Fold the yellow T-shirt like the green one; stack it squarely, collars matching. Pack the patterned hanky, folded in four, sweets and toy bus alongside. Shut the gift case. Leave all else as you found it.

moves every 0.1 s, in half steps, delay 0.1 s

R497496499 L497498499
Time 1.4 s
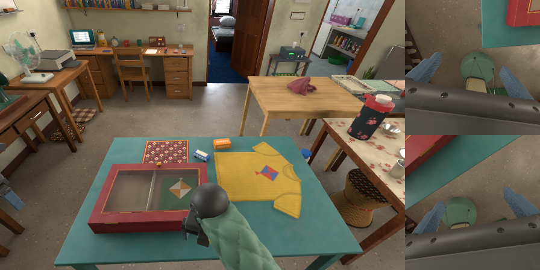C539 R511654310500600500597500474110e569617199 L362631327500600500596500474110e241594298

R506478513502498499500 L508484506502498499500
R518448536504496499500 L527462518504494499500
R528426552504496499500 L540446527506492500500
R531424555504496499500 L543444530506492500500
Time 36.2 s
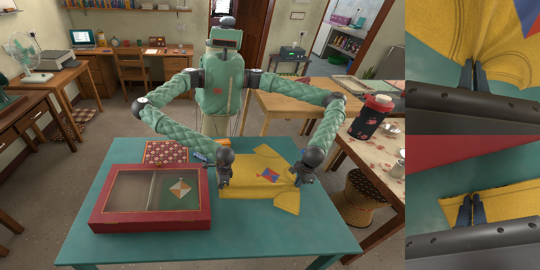C539 R533702395501600500495500600005e429632468 L631702400500600500495500600005e703633504

hold
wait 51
R496494501 L499492503
R496484501501502502500 L501484502
R496478501 L501476502
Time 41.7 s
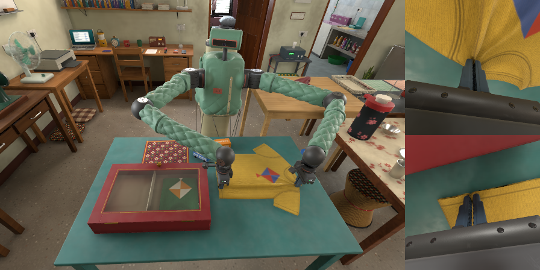C539 R532702395500600500495500600005e429631468 L632702400500600501495499600003e704632504

R499472503 L501470502497500499500
R498458501 L500458500
R502444499 L502444499
R504438499e519476494 L504436499e489478491
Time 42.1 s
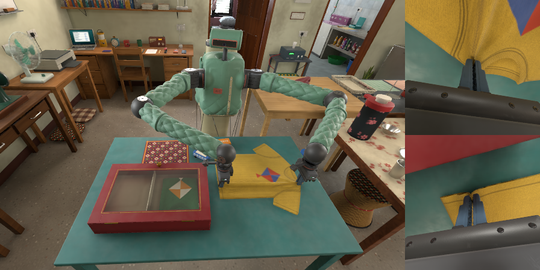C539 R532697395500600500496500600005e429629468 L632697400500600499495501600003e704631505

R504438499 L504436499e486476488
R501438497 L503438497e486482488
R503438497 L503438497e486484488
R503438497 L503436497e486484488
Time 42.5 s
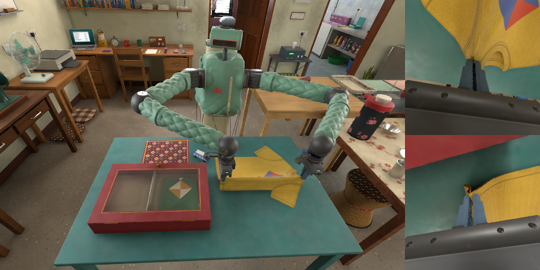C539 R533684394500600500496500600005e430622468 L633684399500600500495500600003e704625505

R503438497 L503434497e483480487
R504430486496500499500 L504430486497498499500
R505424477494498500500 L505424475494498500500
R503418470492500501500 L505420469491500499500
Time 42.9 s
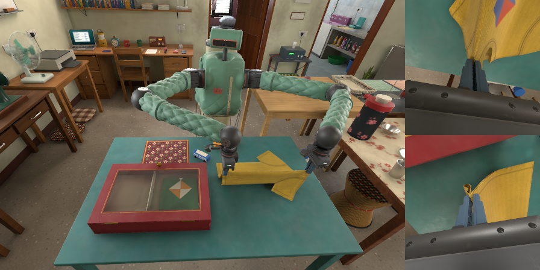C539 R535669391500600498496502600005e433615468 L634669396500600498494502600003e702618505

R503420470492500501500 L505420469491500499500e472474480
R503420470491500499500 L503418470491500499500e470472478
R505418469491500499500 L503418472491500499500e470474478
R503420470491500499500 L505418471491500499500e470476480
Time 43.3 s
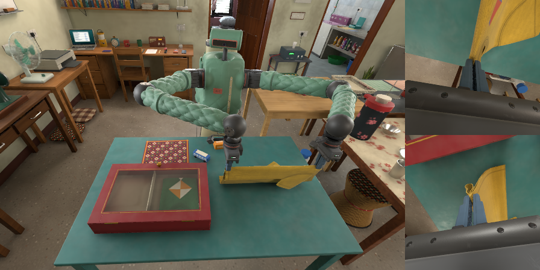C539 R536655385500600493495507600005e436609468 L635655390501600493495507600003e699613503

R504422467492500501500 L506420467489500499500e467476477
R503430459492500501500 L503428457489500499500e458480469
R504438448489500499500 L502436449491500499500e450482462
R502442442489500499500 L502442442491500499500e447488460
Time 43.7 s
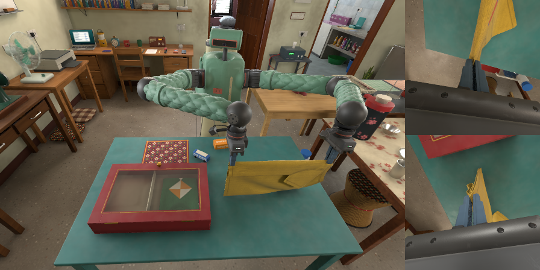C539 R537638376500599487496513599005e444601468 L637638381501599486495514599003e693606499

R500446443489500499500 L500442443489500499500e445486459
R503444444490500501500 L503444444489500499500e443486460
R503442444490500501500 L503442444489500499500e438484459
R505440444489500499500 L503442444489500499500
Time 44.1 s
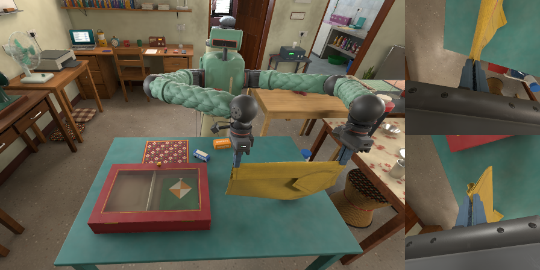C539 R538629365501598481496519598005e451598467 L638628370501598481495519598003e686603495

R501446445489500499500 L503446444489500499500
R499462458 L501460458
R499476471496500499500 L499474471495500497500
R498484480496500499500 L498484480495498497500
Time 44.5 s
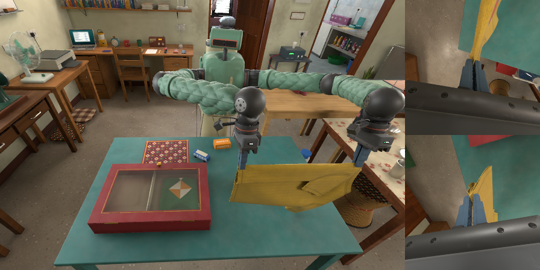C539 R539618354501597476495524597005e463594466 L639618359501597476495524597003e676599490

R498484482 L498484482
R499490490 L499488490498500501500
R497496499498500501500
R499498503
